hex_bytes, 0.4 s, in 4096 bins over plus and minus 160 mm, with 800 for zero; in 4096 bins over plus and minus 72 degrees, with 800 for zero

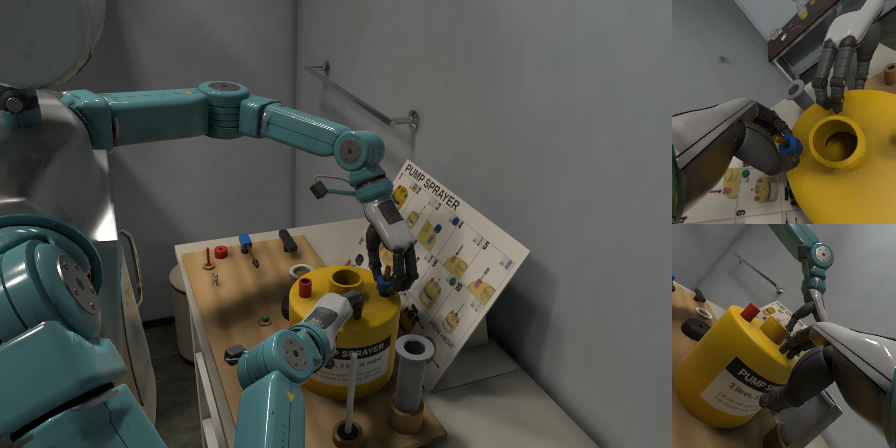R 31 547 664, 28 82 50, 39 -57 72, 70, tips 15 4 124, 24 88 126, 6 89 125. L 107 507 768, 0 100 0, -63 0 78, 25, tips 15 -29 124, 23 -69 125, 6 -69 125. Base. Camera 696, 2 47 88, 100 -5 0

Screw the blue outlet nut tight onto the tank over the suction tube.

8008008008008008006D78008008008008008008008008008007F98038027FC9B5EE780F75D7B77F88777DF7FC8677DC800800800
